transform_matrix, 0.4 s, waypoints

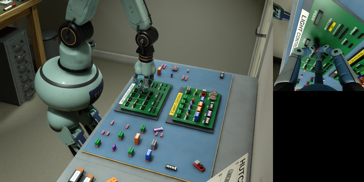R 308 -35 909, -3 0 -100, 100 -2 -3, 0, tips 0 -10 146, 5 4 144, -5 4 144. Base. Camera 677 -1130 1684, -29 78 -56, 94 35 1
matrix: 0.022 0.999 -0.035 0.308 1.000 -0.022 0.004 -0.035 0.003 -0.035 -0.999 0.909; gripper: 0.000; thumb: 0.000 -0.010 0.146; index: 0.005 0.004 0.144; middle: -0.005 0.004 0.144
base: 0.000 0.000 0.000

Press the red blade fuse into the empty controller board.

matrix: 0.015 0.999 -0.032 0.308 1.000 -0.015 0.004 -0.035 0.003 -0.032 -0.999 0.913; gripper: 0.003; thumb: 0.000 -0.013 0.146; index: 0.007 0.006 0.145; middle: -0.007 0.006 0.145
base: 0.000 0.000 -0.001
